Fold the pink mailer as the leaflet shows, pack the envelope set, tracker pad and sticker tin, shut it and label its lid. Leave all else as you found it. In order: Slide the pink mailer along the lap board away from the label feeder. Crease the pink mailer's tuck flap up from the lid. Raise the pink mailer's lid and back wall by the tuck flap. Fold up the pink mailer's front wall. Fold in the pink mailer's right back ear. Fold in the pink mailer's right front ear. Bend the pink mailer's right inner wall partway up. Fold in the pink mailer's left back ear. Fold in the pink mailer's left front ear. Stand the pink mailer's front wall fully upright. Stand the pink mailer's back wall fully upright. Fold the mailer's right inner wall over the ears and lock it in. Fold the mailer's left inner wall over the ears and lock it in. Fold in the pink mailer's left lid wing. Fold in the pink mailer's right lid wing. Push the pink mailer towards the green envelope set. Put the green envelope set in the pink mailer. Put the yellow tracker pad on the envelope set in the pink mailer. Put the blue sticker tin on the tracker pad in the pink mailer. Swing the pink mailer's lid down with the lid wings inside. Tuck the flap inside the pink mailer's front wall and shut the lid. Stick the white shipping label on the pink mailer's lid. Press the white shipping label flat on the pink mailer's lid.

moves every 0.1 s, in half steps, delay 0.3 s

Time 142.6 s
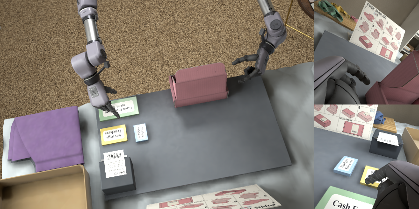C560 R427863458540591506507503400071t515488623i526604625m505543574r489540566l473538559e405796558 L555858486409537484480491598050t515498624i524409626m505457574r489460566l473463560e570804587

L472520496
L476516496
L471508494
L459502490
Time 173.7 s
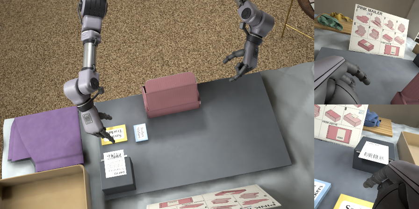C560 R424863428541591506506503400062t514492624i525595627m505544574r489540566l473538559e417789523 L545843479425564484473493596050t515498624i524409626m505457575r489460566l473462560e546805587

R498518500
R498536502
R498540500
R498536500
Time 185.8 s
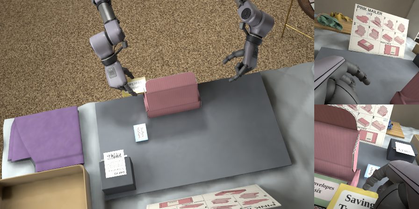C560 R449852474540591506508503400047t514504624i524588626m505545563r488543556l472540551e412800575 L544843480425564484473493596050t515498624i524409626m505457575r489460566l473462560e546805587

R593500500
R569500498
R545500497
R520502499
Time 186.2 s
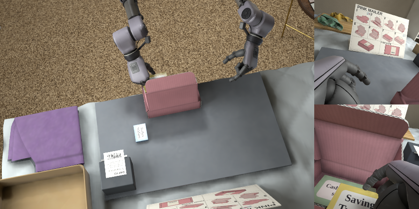C560 R471853478540591506508503400047t514504624i524588626m505545563r488543556l472540551e439805580 L545843480425564484473493596050t515498624i524409626m505457575r489460566l473462560e546805587

hold
hold
hold
R507500479
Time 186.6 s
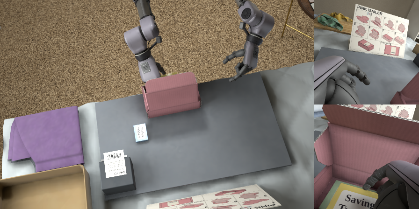C560 R479853477540591506508503400047t514504624i524588626m505545563r488543556l472540551e452805579 L545843480425564484473493596050t515498624i524409626m505457575r489460566l473462560e546805587

R516500458
R523502443
R520510446
R513526468
R504542484
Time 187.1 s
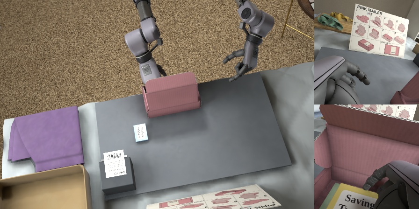C560 R481854473540591506508503400047t514504624i524588626m505545563r488543556l472540551e453805575 L544843480425564484473493596050t515498624i524409626m505457575r489460566l473462560e546805587

R501550496
R500552498
R500542500
R498530500
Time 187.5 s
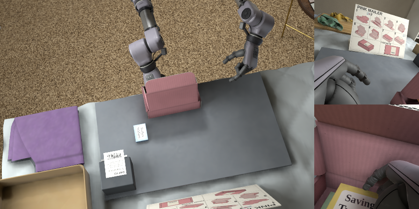C560 R484859466540591506508503400047t514504624i524588626m505545563r488543556l472540551e455805567 L545843480425564484473493596050t515498624i524409626m505457575r489460566l473462560e546805587

R498516500
hold
hold
hold
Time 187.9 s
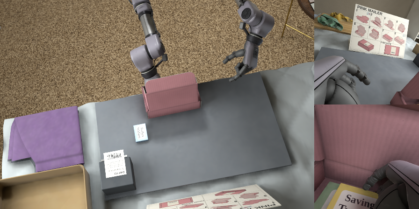C560 R484868465540591506508503400047t514504624i524588626m505545563r488543556l472540551e454805565 L545843480425564484473493596050t515498624i524409626m505457575r489460566l473462560e546805587

Rt501507500i499493500
Rt500499500i500499500
Ri500501500
hold
Rt501500500i500501500
Rt500499500i500501500
Rt500495500i500505500m500500501
Rt500492500i501509500m500499505r500498504l500499504
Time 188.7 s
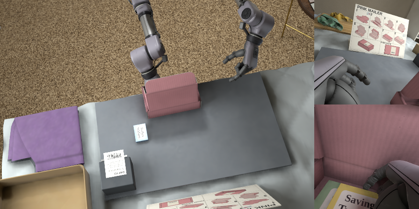C560 R484868465540591506508503400050t515502624i524590626m505545563r488543556l472540551e454805565 L545843480425564484473493596050t515498624i524409626m505457575r489460566l473462560e546805587

Rt501492500i501509500m500498507r500499505
Rm500498508r500499505l500499505
R500500500i500503500m500500506r500499505l500499504
Ri500503499r500499505l500499504
R500488500m500501502r500499504
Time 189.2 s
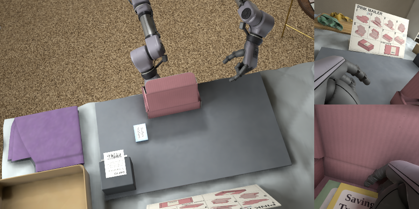C560 R484868465540591506508503400062t515494624i525598626m505543569r488542560l473539555e454805565 L545843480425564484473493596050t515498624i524409626m505457575r489460566l473462560e546805587

R500468500t500498500
R500450502m500500501
R499438504i501503499
R496442512
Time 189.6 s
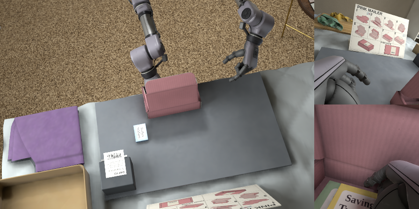C560 R484867465540591506508503400062t515493624i525598627m505544573r489541565l473538559e454805565 L545843480425564484473493596050t515498624i524409626m505457575r489460566l473462560e546805587

R492462525
R482482542
R470488554
R456492550
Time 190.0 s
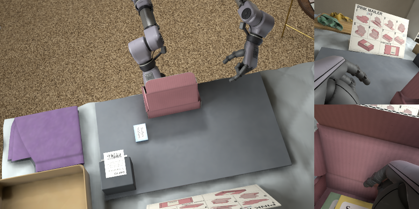C560 R483855467540591506508503400063t515492624i525597627m505544574r489540566l473538559e455805568 L545843479425564484473493596050t515498624i524409626m505457575r489460566l473462560e546805587

R445496530
R428496508
R408496494
R392498490
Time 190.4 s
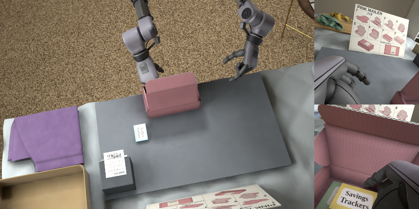C560 R476853477540591506508503400063t515492624i525597627m505544574r489540566l473538559e450805578 L545843480425564484473493596050t515498624i524409626m505457575r489460566l473462560e546805587

R387500483
R388500475
R392500468500502500500
R402500465
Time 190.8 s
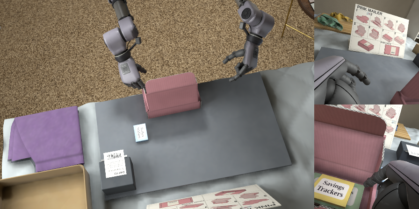C560 R456852476540591506508503400063t515492624i525597627m505544574r489540566l473538559e428804578 L544843480425564484473493596050t515498624i524409626m505457575r489460566l473462560e546805587

R420500466
R453500463
R490502456
R521504440
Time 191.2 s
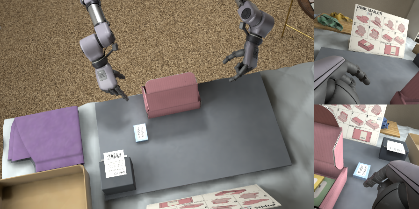C560 R435852469540591506508503400063t515492624i525597627m505544574r489540566l473538559e403795571 L544843480425564484473493596050t515498624i524409626m505457575r489460566l473462560e546805587

R544504422
R552504409
R557506401
R559508406
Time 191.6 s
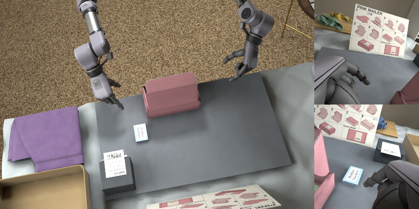C560 R434853459541591506508503400063t515492624i525597627m505544574r489540566l473538559e403795562 L545843480425564484473493596050t515498624i524409626m505457575r489460566l473462560e546805587

R559510406500502502500
R548514422
R532518448
R514528476
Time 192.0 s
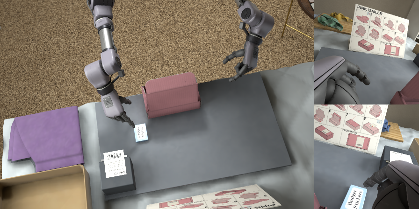C560 R446854439541591506508503400063t515492624i525597627m505544574r489540566l473538559e421799543 L545843480425564484473493596050t515498624i524409626m505457575r489460566l473462560e546805587

R505540493
R500536498
R498520500
hold
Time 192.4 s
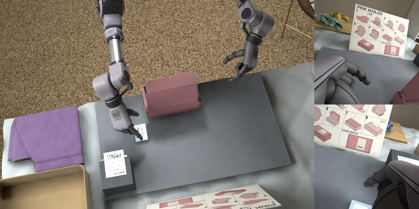C560 R452859429540591506507503400063t515492624i525597627m505544574r489540566l473538559e432796530 L544843480425564484473493596050t515498624i524409626m505457575r489460566l473462560e546805587

R500500502
hold
R500510500
R500528500500502500500
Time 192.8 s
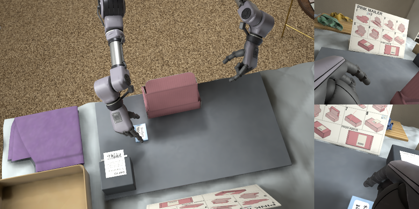C560 R452863429540591505507503400063t515492624i525597627m505544574r489540566l473538559e433795528 L544843480425564484473493596050t515498624i524409626m505457575r489460566l473462560e546805587

R500540500
R500542500
R500530500
R500516500
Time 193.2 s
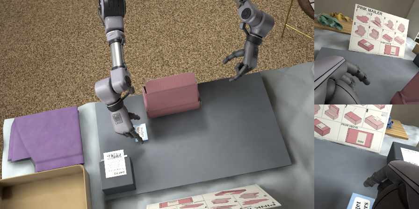C560 R452867429540591505506503400063t515492624i525597627m505544574r489540566l473538559e434795527 L545843479425564484473493596050t515498624i524409626m505457575r489460566l473462560e546805587

hold
hold
hold
Rt500503500i500502499
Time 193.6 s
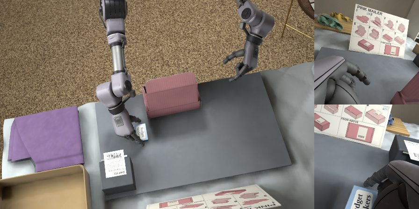C560 R452872429540591505506503400063t515492624i525597627m505544574r489540566l473538559e436794524 L545843480425564484473493596050t515498624i524409626m505457575r489460566l473462560e546805587

Rt500507500i500499499
Rt500510500i500496499
Rt500510500i500496498
Rt500510500
Rt500510500i500496499
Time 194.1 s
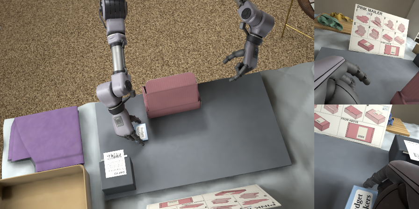C560 R452872429540591505506503400056t515497625i525594628m505544574r489540566l473538559e436793524 L545843480425564484473493596050t515498624i524409626m505457575r489460566l473462560e546805587

Rt500501500i500499500
Rt500503500i499493501m500500499r500500499l500500499
Rt500508500i499488501m500500497r500500497l500500497
Rt501510500i499488501
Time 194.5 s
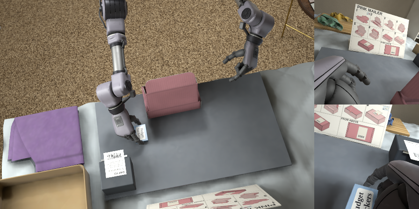C560 R452872429540591505506503400047t515506624i525592625m505544574r489540566l473538559e436794524 L545843480425564484473493596050t515498624i524409626m505457575r489460566l473462560e546805587

Rt501512500i499488500m500500497r500500497
Ri499489500m500500497r500500497l500500498
Rm500500497l500500498
Rm500500497r500500497l500500498
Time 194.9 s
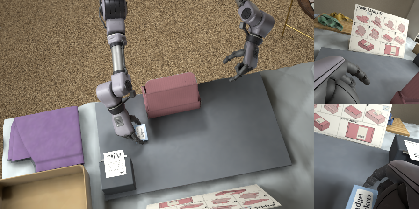C560 R452872429540591505506503400046t515505624i524590626m505544571r489541563l473538556e436794524 L545843480425564484473493596050t515498624i524409626m505457575r489460566l473462560e546805587

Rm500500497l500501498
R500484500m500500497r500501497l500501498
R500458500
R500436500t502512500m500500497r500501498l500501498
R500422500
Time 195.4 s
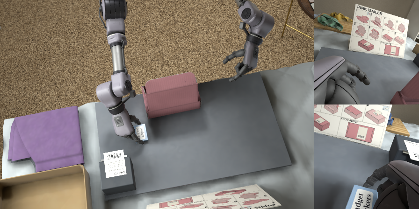C560 R452872429540591505506503400046t514505624i524590626m505544567r488541559l473538553e435794525 L545843480425564484473493596050t515498624i524409626m505457575r489460566l473462560e546805587

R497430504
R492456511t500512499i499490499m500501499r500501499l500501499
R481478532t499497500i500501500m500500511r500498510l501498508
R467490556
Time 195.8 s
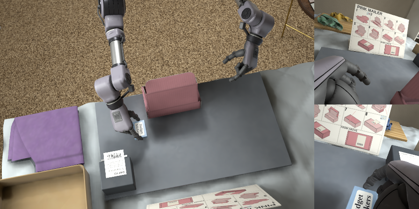C560 R452860429540592505506503400039t515510625i524585626m505544564r488542556l472539551e433796530 L545843480425564484473493596050t515498624i524409626m505457575r489460566l473462560e546805587

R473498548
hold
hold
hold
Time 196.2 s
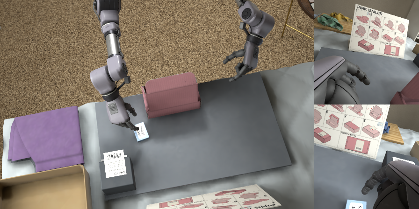C560 R448853435540592505506503400032t515515624i523580626m505543572r489540564l473537557e426798538 L545843479425564484473493596050t515498624i524409626m505457575r489460566l473462560e546805587

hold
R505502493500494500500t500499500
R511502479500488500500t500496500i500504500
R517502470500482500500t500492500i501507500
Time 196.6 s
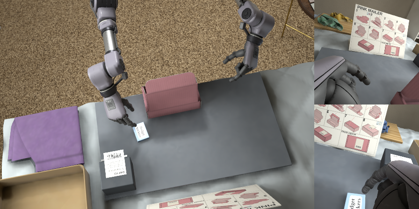C560 R447853437540591505506503400035t515512624i524581626m505544574r489540566l473537559e424799540 L545843479425564484473493596050t515498624i524409626m505457575r489460566l473462560e546805587

R517506470500480500500t500490500i501510500
R516512472500482500500t500489500i501510500
R513514478500488500500t500489500i501511500
R508516489500492500500t500491500i501509500
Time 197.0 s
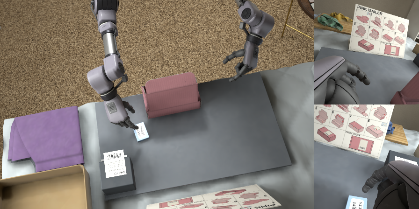C560 R449854434540591508513503401040t515509625i524585626m505544574r489540566l473537559e426797535 L545843479425564484473493596050t515498624i524409626m505457575r489460566l473462560e546805587

R503520496
R502526500
R502530500
R500530500
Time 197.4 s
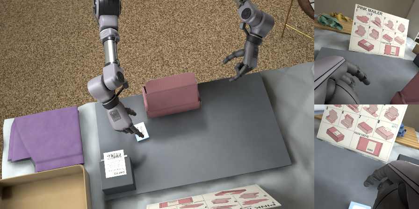C560 R451856430539591512523503403062t515495625i525599626m505544574r489540566l473537559e429794526 L545843479425564484473493596050t515498624i524409626m505457575r489460566l473462560e546805587

R498522500
R498512500
hold
hold
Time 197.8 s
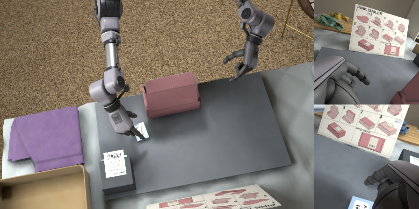C560 R451862430539591512524503403064t515493624i525601626m505544574r489540566l473537559e431793524 L545843480425564484473493596050t515498624i524409626m505457575r489460566l473462560e546805587

hold
R500518500
R502536500
R502542500
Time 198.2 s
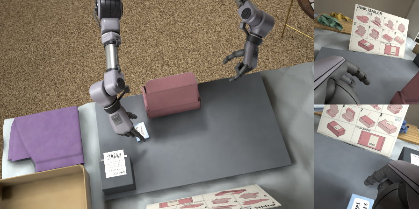C560 R451864430539591512524503403064t515493624i525601626m505544574r489540566l473537559e431792523 L545843480425564484473493596050t515498624i524409626m505457575r489460566l473462560e546805587

R500534498
R500520500
hold
hold
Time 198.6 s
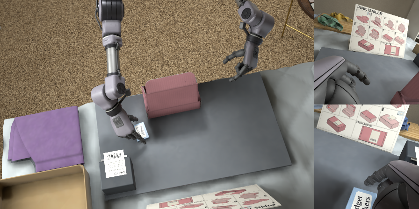C560 R451871430539591512524503403064t515493624i525601626m505544574r489540566l473537559e433791520 L545843480425564484473493596050t515498624i524409626m505457575r489460566l473462560e546805587

R500500500
Ri500501500
Rt501504500i500497500
Rt500508500i499494500
Rt500510500i499492499
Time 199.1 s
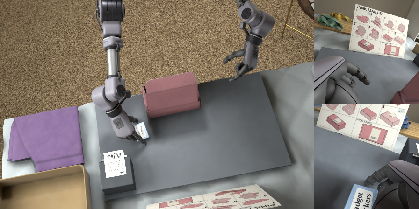C560 R451872430539591512524503403064t515493624i525601626m505544574r489540566l473537559e434789518 L545843480425564484473493596050t515498624i524409626m505457575r489460566l473462560e546805587

Rt500511500
Rt499512500i499494499
Rt499512500i499493500
Rt499501500i500499500
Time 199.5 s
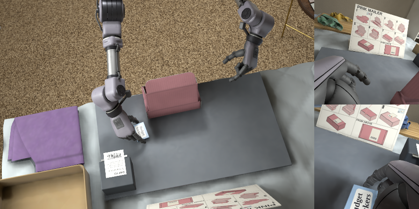C560 R451872430539591512524503403053t516499624i525592626m505544574r489540566l473537559e434789518 L544843479425564484473493596050t515498624i524409626m505457575r489460566l473462560e546805587

Rt499505500i499495500m500500499r500500499
Rt499510500i499490500m500500497r500500497l500500498
Rt500515500i499486500
Ri499488500m500500497r500500497l500500497
Rt500516500i499487500m500500497r500500497
Rm500500497r500500497l500500498
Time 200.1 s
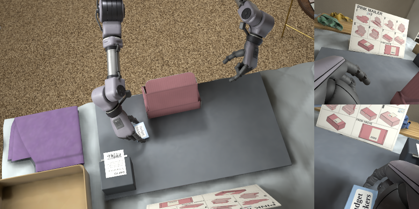C560 R451872430539591513524504403048t516503624i524588625m505544573r489540565l473537559e434789518 L545843480425564484473493596050t515498624i524409626m505457575r489460566l473462560e546805587

Rm500500497r500500497l500500498
R500498500m500500497r500501497l500500498
R498478502
R494452501t501516500m500500497r500501498l500501498
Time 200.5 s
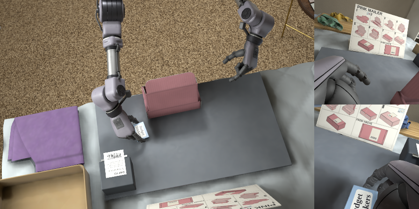C560 R451872430539591513524504403048t516503624i524587626m505544569r489540561l473537556e434789518 L545843480425564484473493596050t515498624i524409626m505457575r489460566l473462560e546805587

R489434506
R485426506500498500500t503516500m500501497r500501498l500501498
R485442506
R490460502
